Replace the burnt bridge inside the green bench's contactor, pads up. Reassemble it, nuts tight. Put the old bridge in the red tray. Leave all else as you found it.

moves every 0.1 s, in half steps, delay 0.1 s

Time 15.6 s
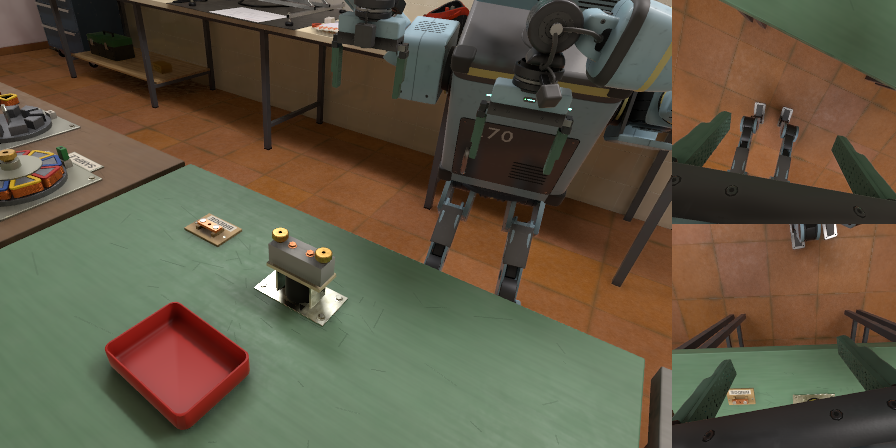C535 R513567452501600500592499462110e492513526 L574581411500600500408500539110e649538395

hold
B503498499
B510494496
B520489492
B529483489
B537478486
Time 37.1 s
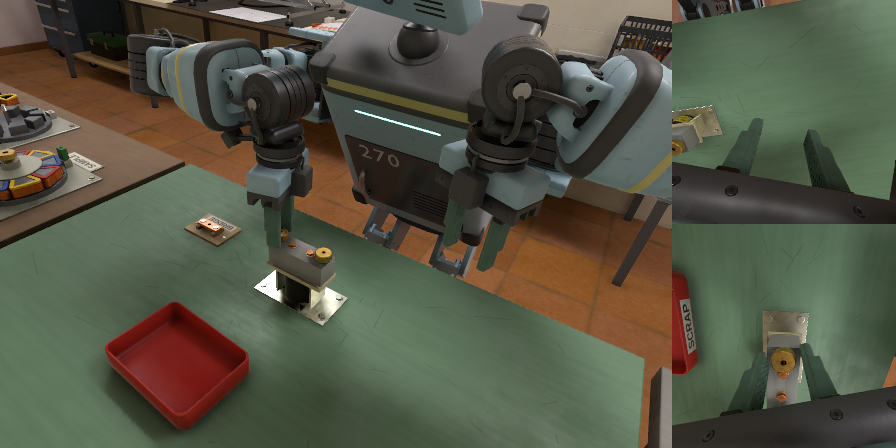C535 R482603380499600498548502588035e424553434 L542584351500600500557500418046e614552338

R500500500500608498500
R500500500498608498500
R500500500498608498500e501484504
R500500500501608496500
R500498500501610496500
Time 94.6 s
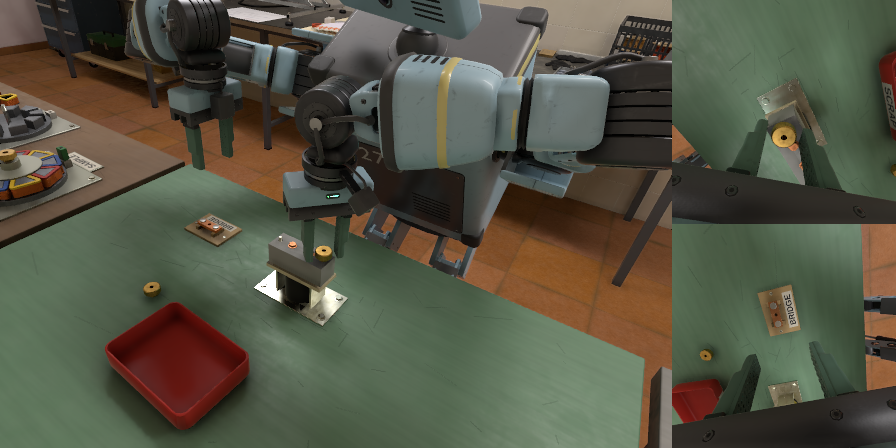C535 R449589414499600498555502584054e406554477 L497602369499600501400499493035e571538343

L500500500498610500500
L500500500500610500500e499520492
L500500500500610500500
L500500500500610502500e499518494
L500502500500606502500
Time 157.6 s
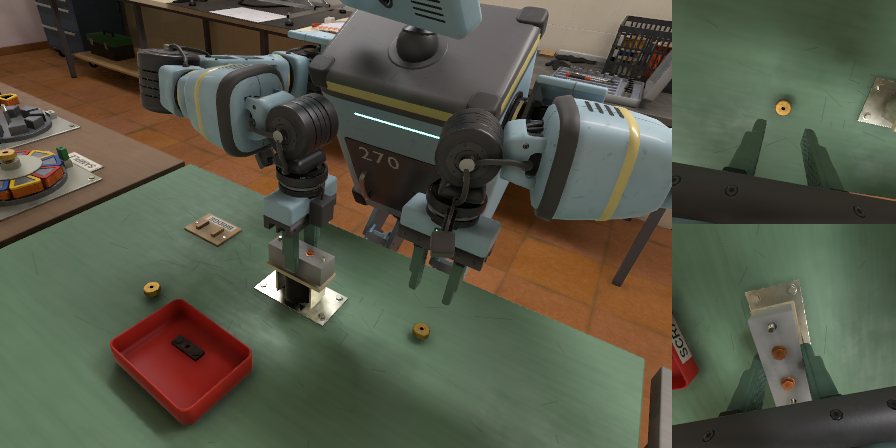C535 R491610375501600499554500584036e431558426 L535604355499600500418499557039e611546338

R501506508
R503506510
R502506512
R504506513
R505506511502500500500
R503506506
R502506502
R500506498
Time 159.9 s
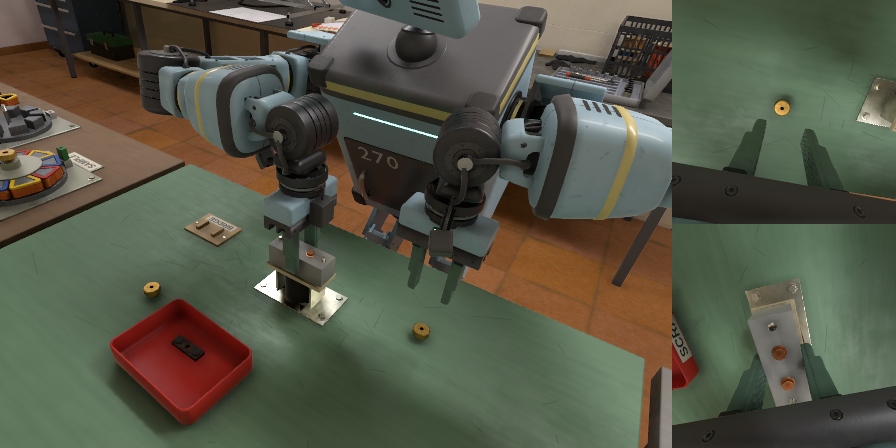C535 R491610374501600499554500584036e431559425 L535604355499600500418499557039e611546338

R508506499
R504504501
R502504502
R497504504
R495506503
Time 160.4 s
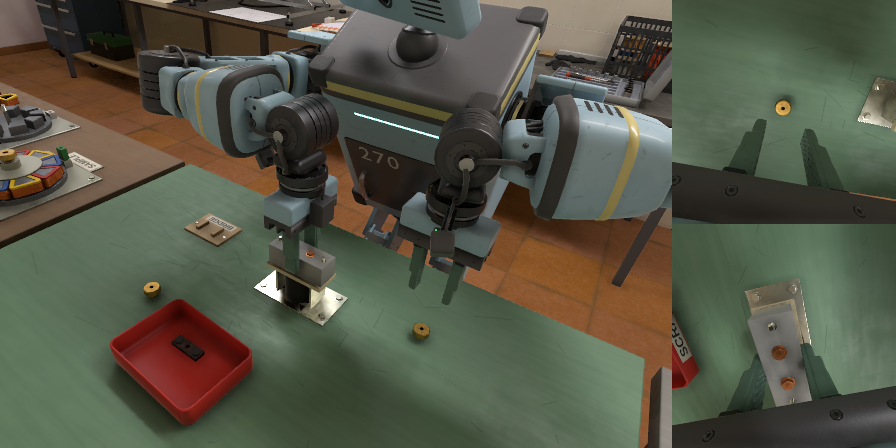C535 R491610374501600499554500584036e431559426 L535604355499600500418499557039e611546339

hold
R496506501502502500500
R498506502
hold
R498506500
hold
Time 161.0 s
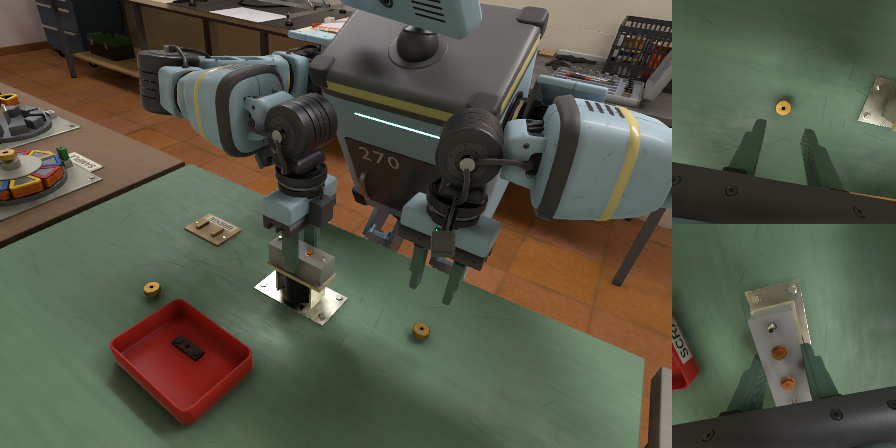C535 R491610374501600499554500584036e431559426 L535604355499600500418499557039e611546339

R500506498
hold
hold
R500500500500500500500
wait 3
R500500500500500500518 L500502500
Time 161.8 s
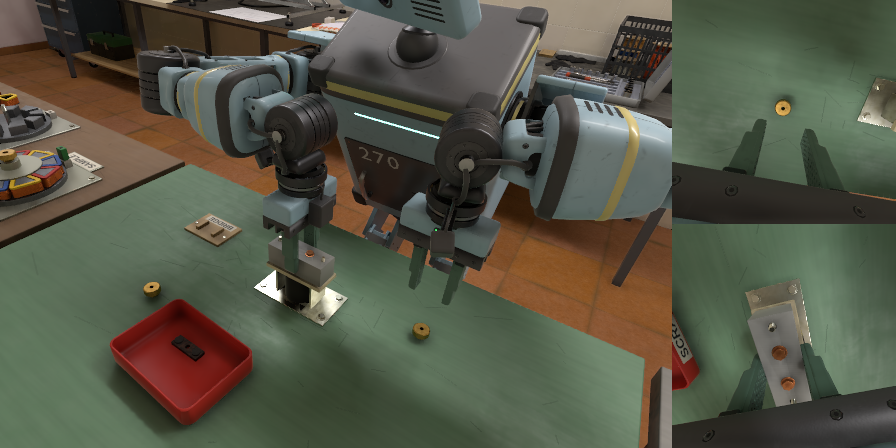C535 R491610374501600499554500584036e431559426 L535604355499600500418499557039e611546339

R500504500500500502500 L500512500
R498504500499500504500 L500526498
R498490498 L500540498
R500474498 L500550498
R502460500 L502550498
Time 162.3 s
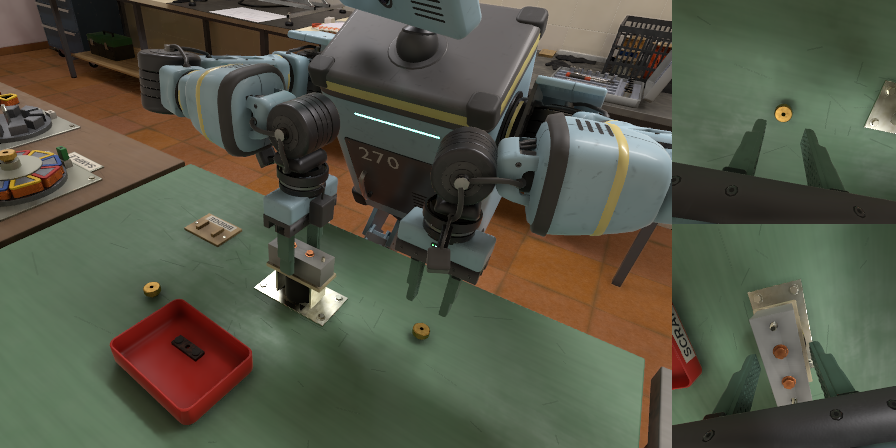C535 R491607374499600499554501584054e431558425 L535613355499600500418499557039e610550337

R500452500 L502546500
R500460500 L500532500
R500474500 L498520500
R500484500 L500514500
R500492500 L500508500
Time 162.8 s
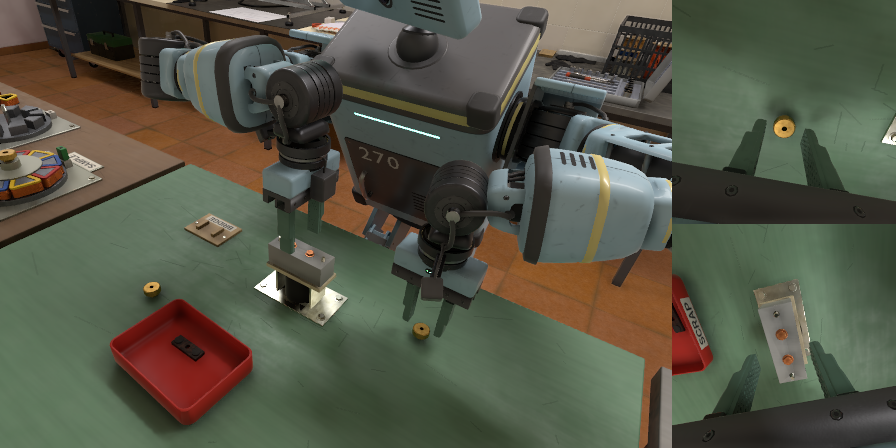C535 R491598374499600499555501584054e432553426 L535621355499600500418499557039e610554336

hold
R500500500
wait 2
L500506500e496494501
L500512502
L500516502
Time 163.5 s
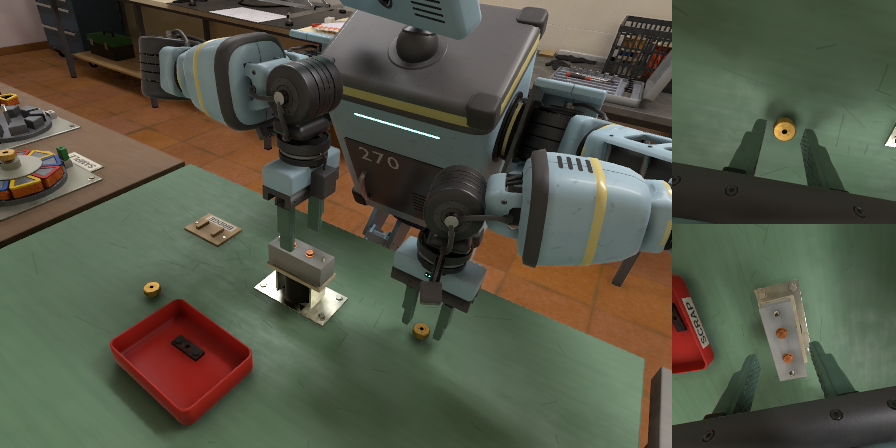C535 R491598374499600499554501584054e432553426 L535622355499600500418499557039e609554336

L500518500
L500516500
L500510500
hold
hold
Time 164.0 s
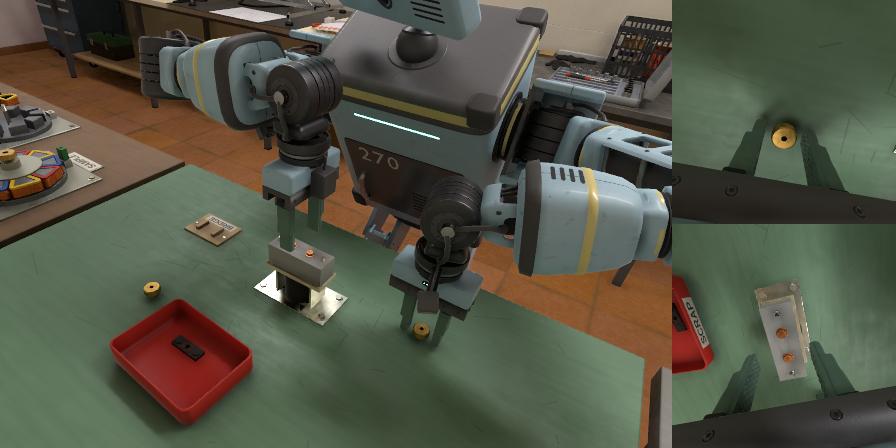C535 R491598374499600499554501584054e432553426 L535626355499600500418499557039e609555336

L500500500500500500480
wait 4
L500500500500500500492
hold
hold
R486500500500496500485 L500484500
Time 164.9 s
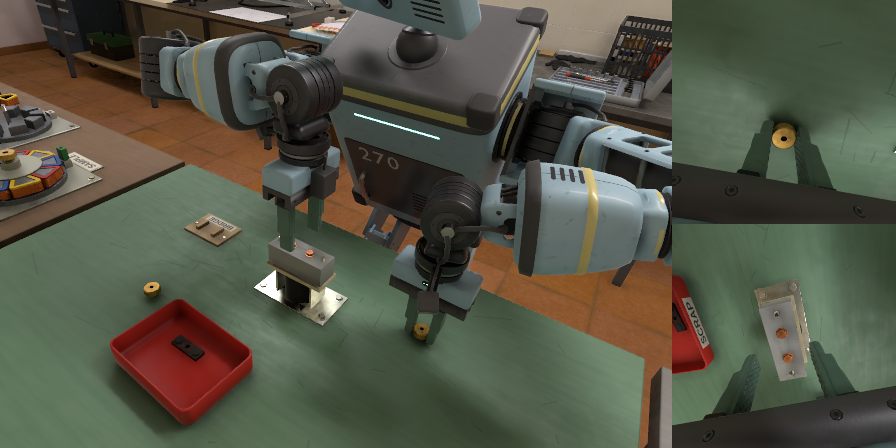C535 R491598374499600499554501584054e432553426 L535626355499600500418499557024e609555336

R470502500500488500500 L500466500
R458504498500478500500e481502518 L496450501500498500500
R456504498500470500500 L492444503500494500500
R454502498500466500500 L485452506500484500500
R454504498500464502500 L479464507500472498500
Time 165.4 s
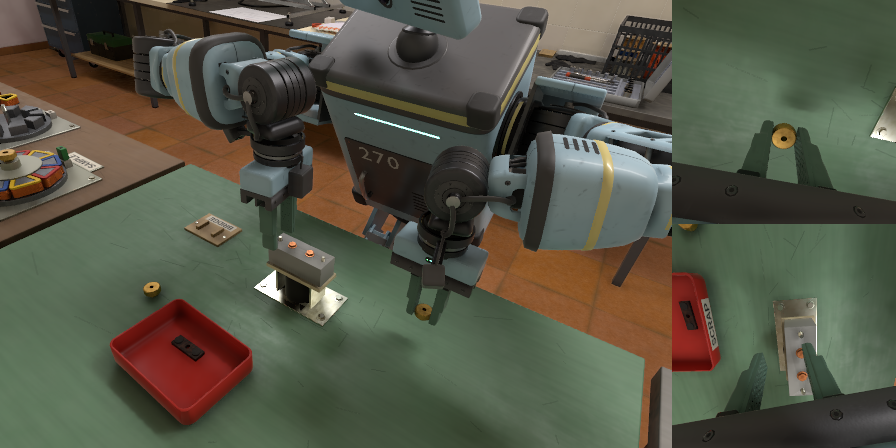C535 R480599373499600499535501594039e427555430 L533614356499600500414499552024e609550337

R454504498500464502500 L477472509500466498500
R454504498500466500500 L474476511500464500500
R454504498500466500500 L474480511502464500500e473474504
R456504498502466500500 L473480508502466500500e473476504
R456506498502464502500 L473480508500466500500
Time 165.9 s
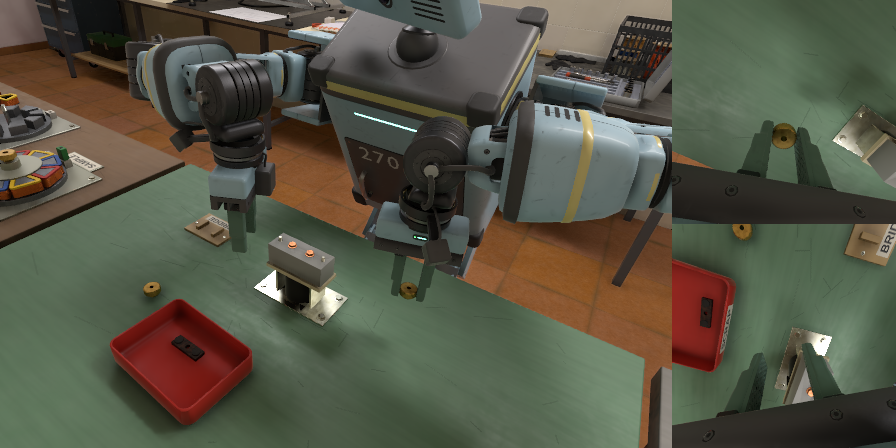C535 R468600373499600499502501600039e422558435 L526607358499600501402499521024e601544338

R454506498500464502500 L475480509500464500500
R454506498500466500500 L474478511500464500500
R456508498500466500500e488504516 L472480510500466500500
R456508498500464500500e487502518 L472480510500466500500
R454506498500464500500 L472480510500466500500
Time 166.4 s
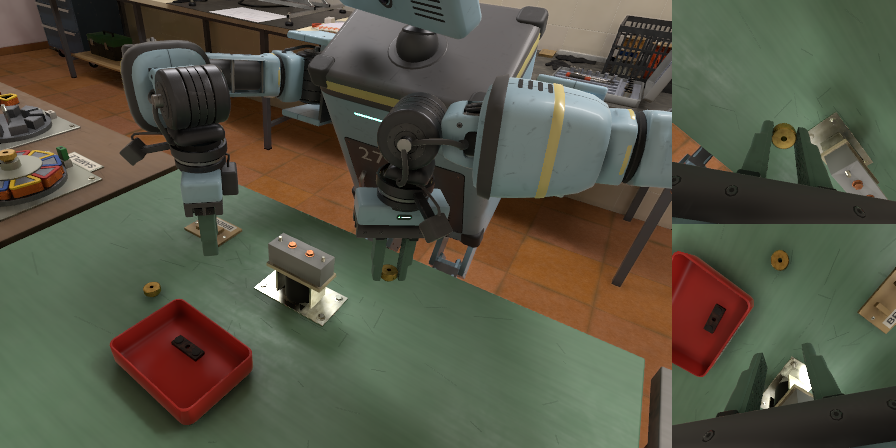C535 R455602372499600500468500595039e418560440 L519601361500600501401500487024e593539339

R456508498500466502500 L472480510500466500500
R456508496500466502500 L472482510500466500500
R454508498500464500500 L470486510500464500500e470478512
R454508498500464500500 L468488510500464500500
R456508498500466500500 L468492512500466500500
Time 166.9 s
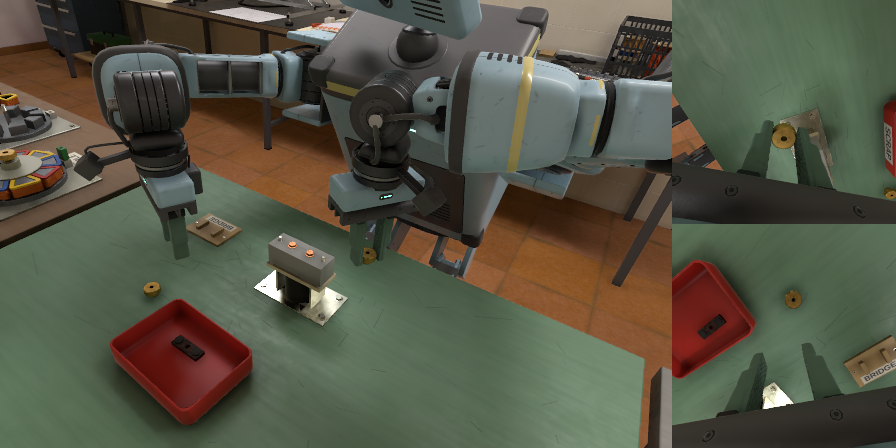C535 R442604371499600500439500579039e416562444 L511597364500600500411500454024e585534342

R456508498500468502500 L468494512500466502500
R464506497500476502500 L468494512500466502500
R474504498500486500500 L468496512500466500500
R482502499 L464500511500468500500
R490502499 L464506513500474500500
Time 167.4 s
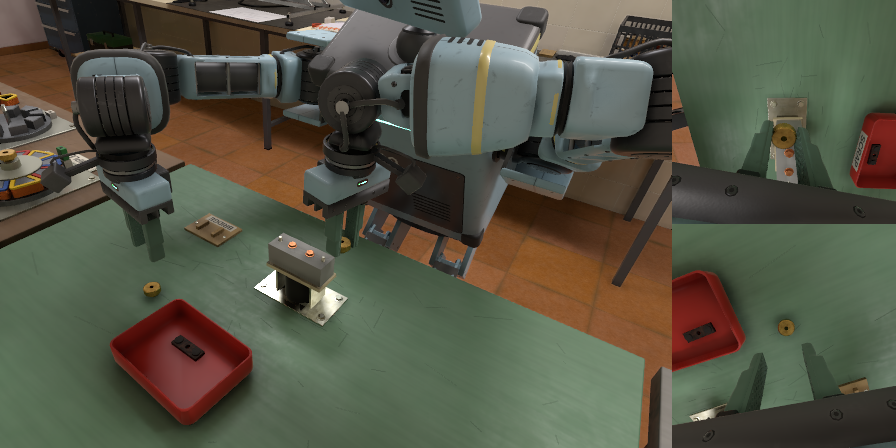C535 R434606370499600500425500566039e415563446 L502596367499600500430499428024e576531345

L474514511500484500500
R500500500 L485518506e483500506
L494514503
L498508500
hold
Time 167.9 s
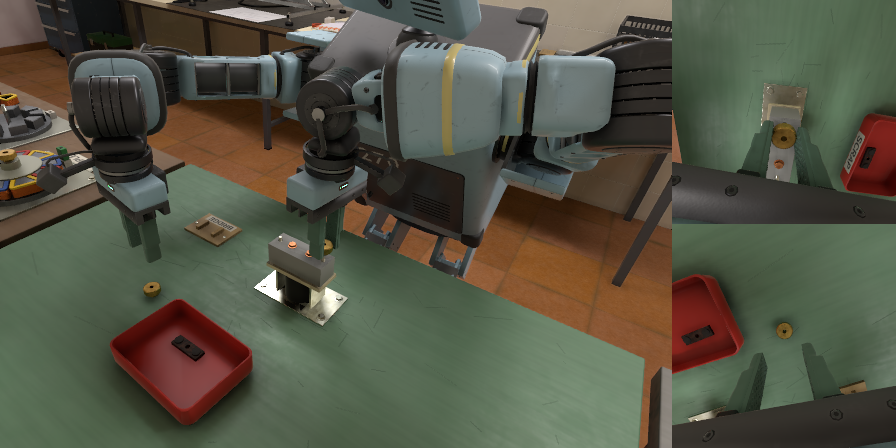C535 R433606370499600500425500566039e415564446 L498599368499600500435499424024e571531346

L500502500
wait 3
L500502500
L500504500
L500506500
L500506500
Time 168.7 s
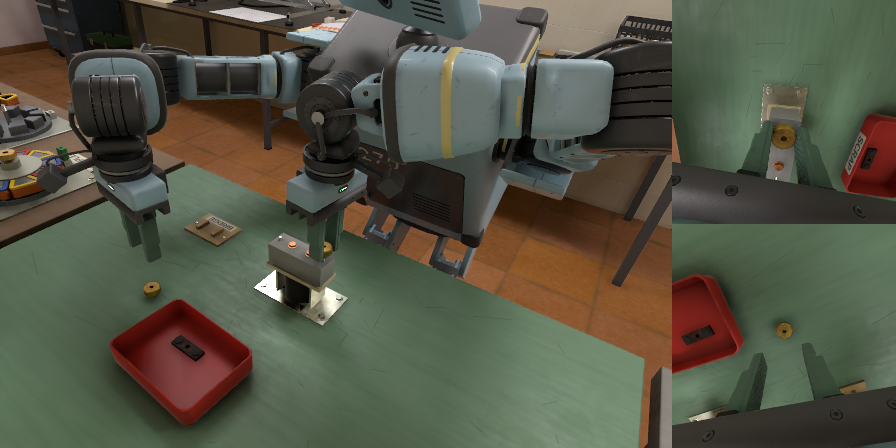C535 R433606370499600500425500566039e415564446 L497600368499600500435499424024e571532346

L500506500
L500506500
L500506500
L500504500
hold
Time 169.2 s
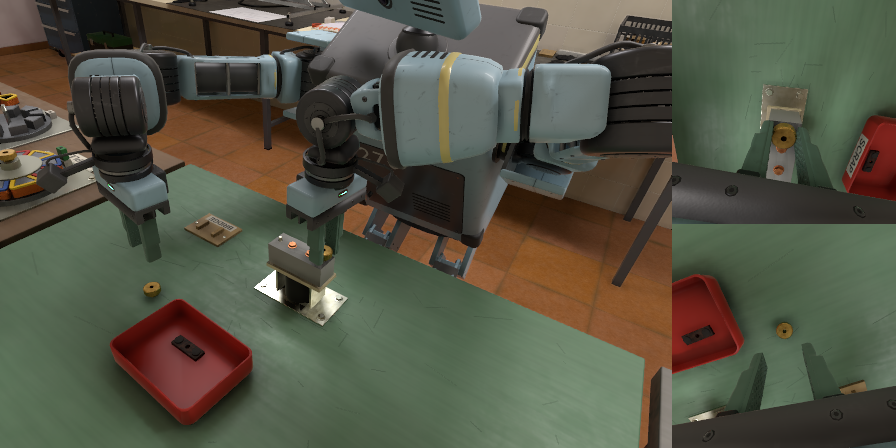C535 R433606370499600500425500566039e415564446 L498602368499600500435499424024e571532346

hold
L500504500500546500500
L500502500500590500500e500522488
L500502500500606500500
L500502502500608500500
L500502502500608500500e499524490
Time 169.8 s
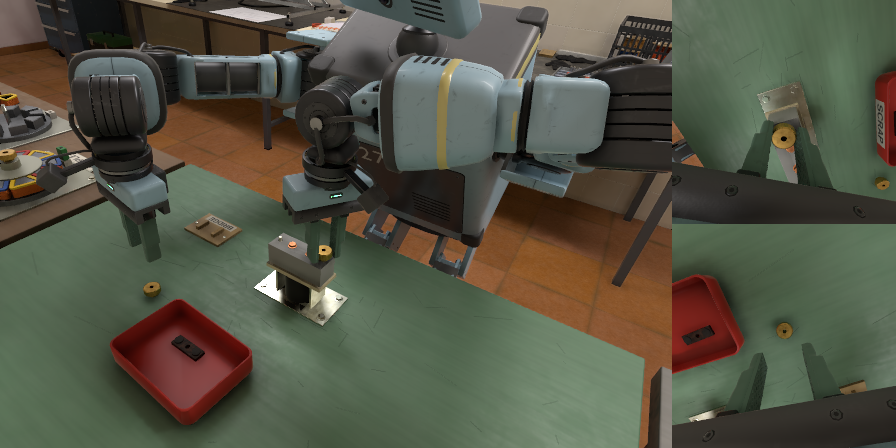C535 R433606370499600500425500566039e415563446 L497602368499600500403499477024e570538343

L502502502500608500500
L502502502500608500500
L502502500500610502500e499522492
L502502500500608502500
R500500500 L502502500500608500500
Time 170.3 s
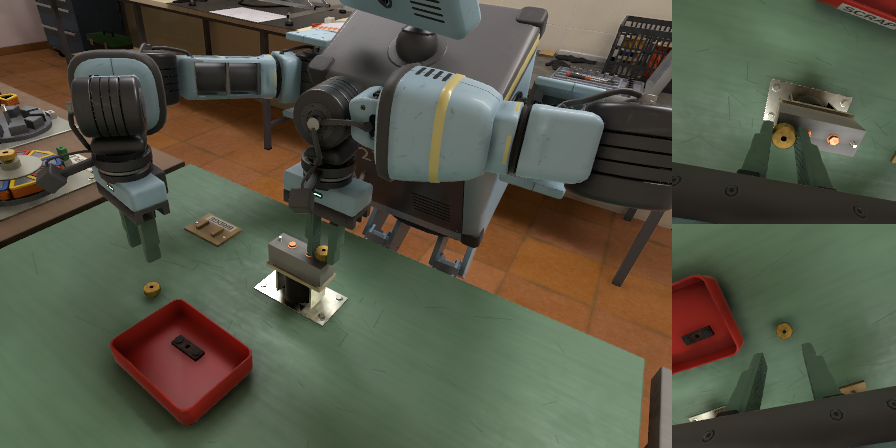C535 R433606370499600500425500566039e415563446 L497602368499600500430499571024e570544341

L502502500500608500500e499520494
L502502500500608500500
L502502500500608500500e501518494
L502502500500608500500
L502502498500608500500
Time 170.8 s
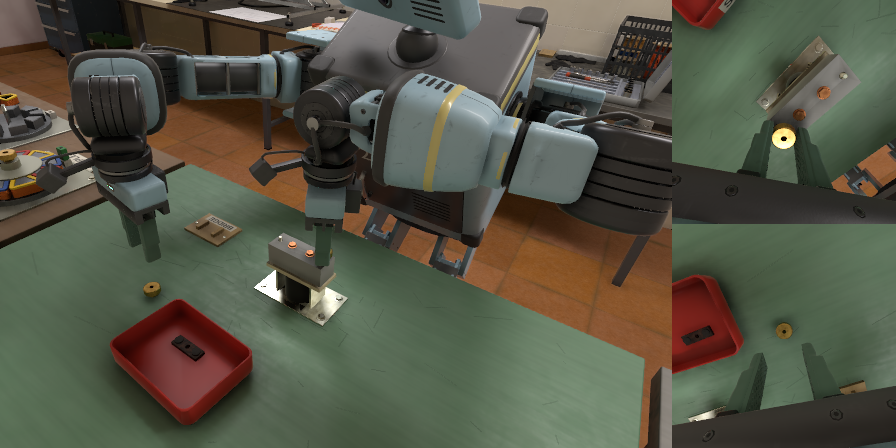C535 R433606370499600500425500566039e415563446 L497602369499600501525500597024e569549339

L502502498500608500500e501514496
L502502498498606502500
L502502498498608502500
L502502498500608500500e501516496
L502502498500608500500
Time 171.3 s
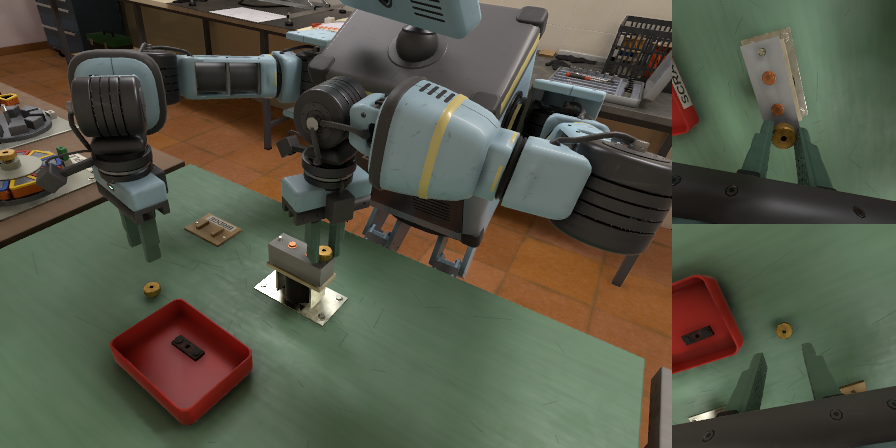C535 R433606370499600500425500566039e415563446 L497602369499600501596500529024e568554338

L502502498498606502500
L500502498498608502500e500510498
L500502498500608502500
L500502498500608502500
L500502498500608502500e500512498
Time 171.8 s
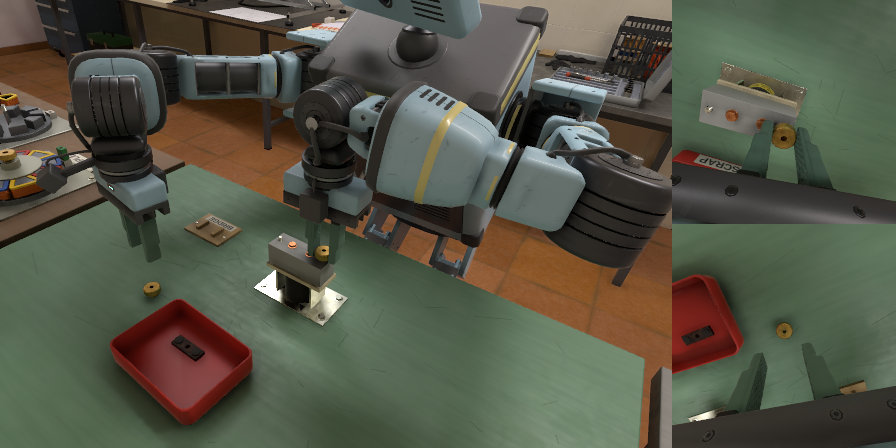C535 R433606370499600500425500566039e415564446 L497602369500600501575501434024e568558338

L500502498500608502500
L500502498500608502500
L500502500500600502500e500512498
Re500494502 L500502500500562502500
L500502500500522500500
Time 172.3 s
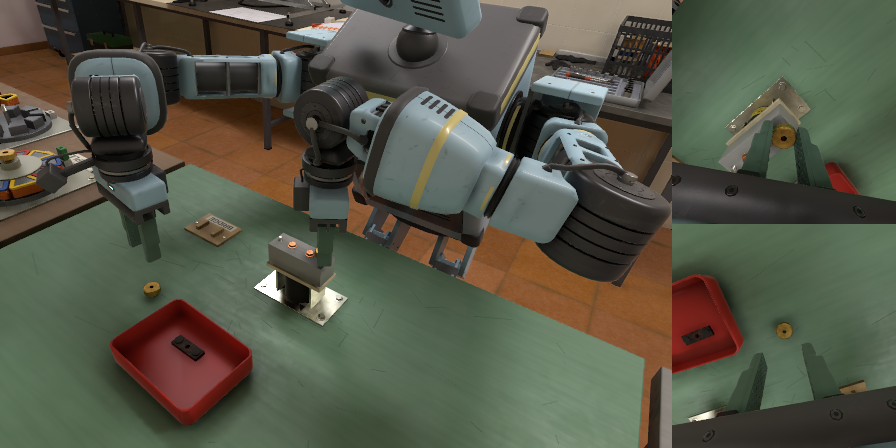C535 R433606370499600500425499566039e415563446 L497602369499600500490500401024e567560338

hold
hold
L500502500500454500511
L500502500500408500500
L500500500500392500500e504486501
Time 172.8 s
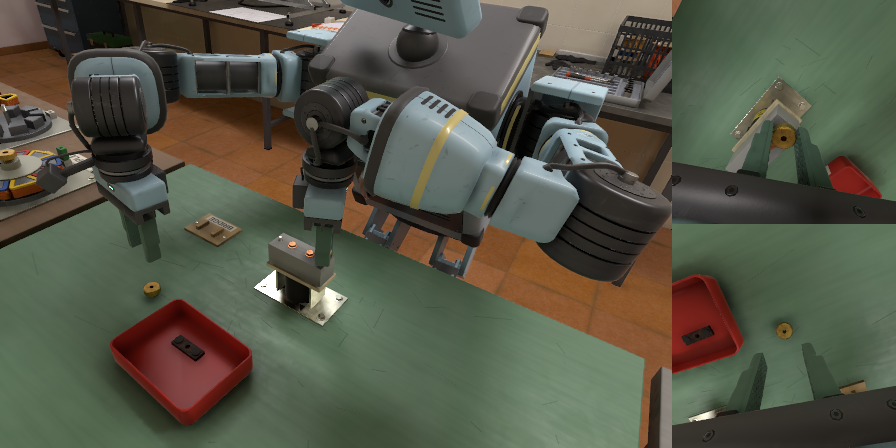C535 R433606370499600500425499566039e415563446 L497602369499600500509500400034e567560338

L500498500502392500500
L500498500502394500500
Re500498500 L500500500500392498500e502486502
L500498500500394498500
L500496500500394498500
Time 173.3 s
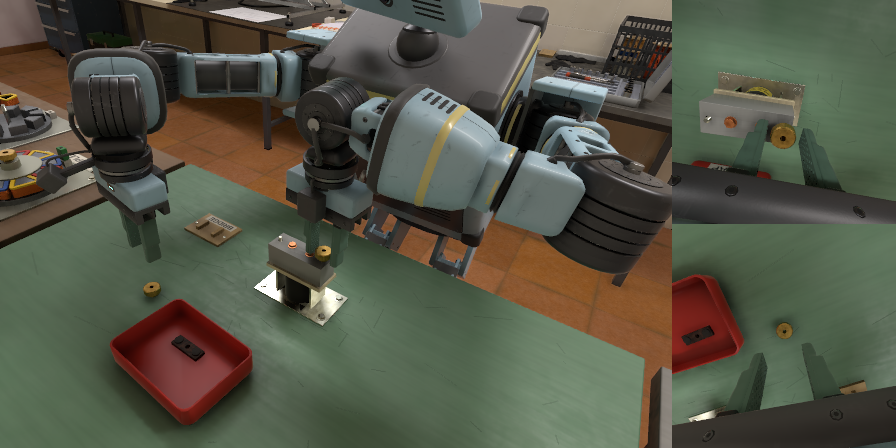C535 R433606370499600500425499566039e415562446 L497602369499600500590501456035e568556338

L500498500500392500500e504482503
L500500500500392500500
L500500500502394500500
L500500500502394500500e504484503
L500500500500392498500
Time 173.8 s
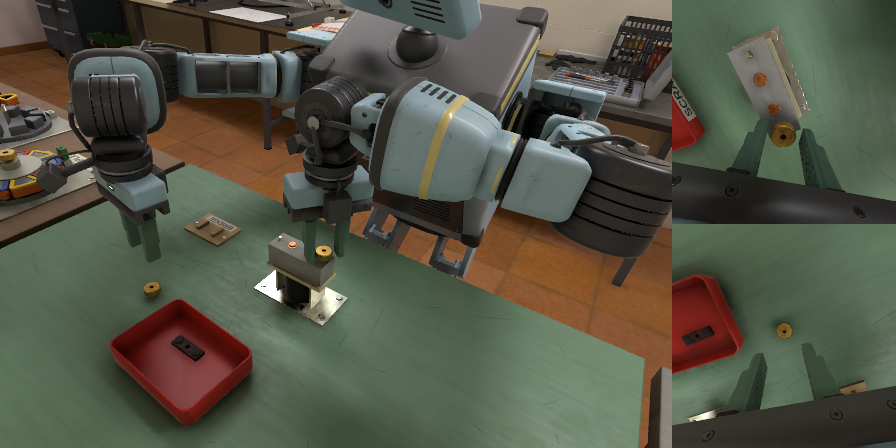C535 R433606370499600500425499566039e415562446 L497602369499600501585501553035e569552339

L500498500500392498500e503478505
L500500500502392500500
L500500500500392500500
L500500500500394498500e501478506
L500500500502392498500
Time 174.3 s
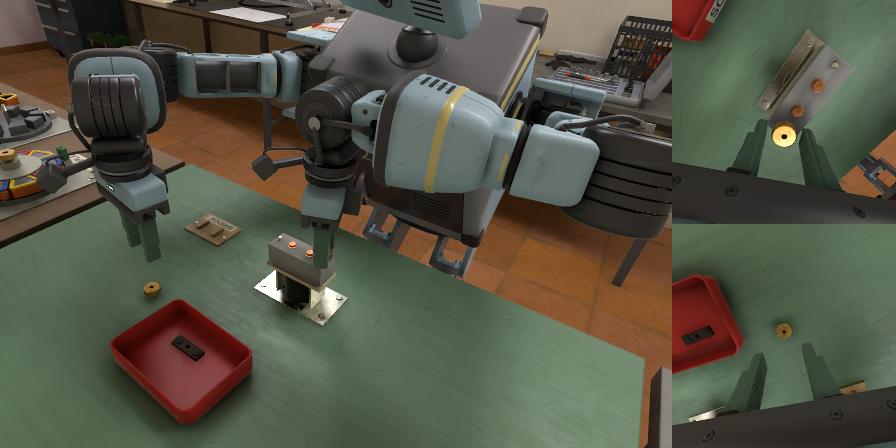C535 R433606370499600500425499566039e415562446 L497602369499600500499500600035e570547340

L500500500502392500500
L500500500500392500500e503478506
L500500500500392500500
L500500500500392498500
L500500500502392498500e501480508
